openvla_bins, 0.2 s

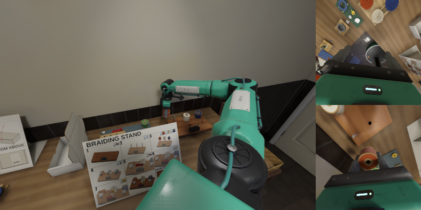R 58 56 861, -1 82 58, -13 57 -81, 49. L -658 258 162, 0 82 57, 60 -46 66, 110. Base. Head -53 35. Camera 682, 0 -82 -58

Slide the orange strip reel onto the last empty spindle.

152 119 134 128 131 129 92 128 128 128 128 128 128 255 128 128 128 128 128
